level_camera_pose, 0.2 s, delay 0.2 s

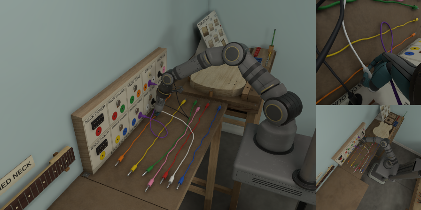R -19 763 1156, -22 73 65, -32 57 -75, 3, tips 16 27 91, 15 47 92, 6 38 52. Base. Camera 797, -1 53 84, 100 2 0
R495691539478573565468557425003t500500500i500500500m500500500 B500500500

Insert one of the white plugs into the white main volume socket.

R495691539490577563468557424000t501517490i504483488
